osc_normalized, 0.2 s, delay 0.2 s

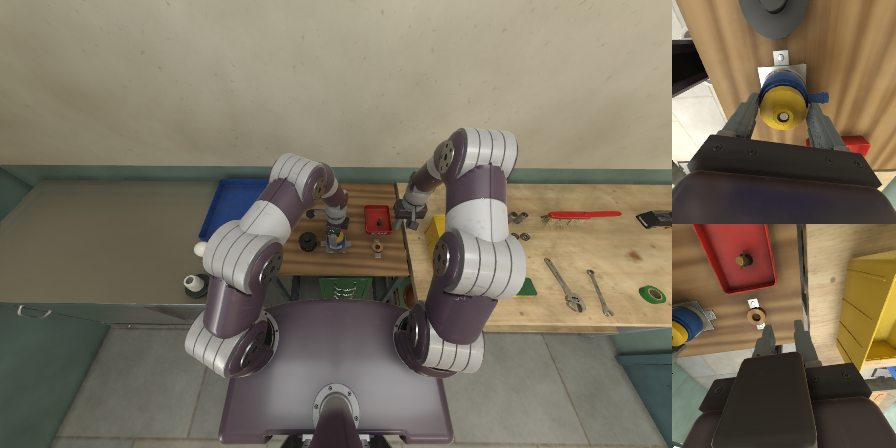R 451 -243 144, 0 1 -100, 1 -100 -1, 30. L 448 0 76, 0 0 -100, 96 -26 0, 67. Base. Head 0 57. Camera 13 -1 834, 54 0 -84, 0 -100 0

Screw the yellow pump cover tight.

[0.000, 0.000, 0.000, 0.000, 0.000, 0.000, 0.37, -0.001, 0.003, 0.000, 0.016, 0.001, 0.693, -0.43, 0.000, 0.000, 0.000, 0.000, 0.000]
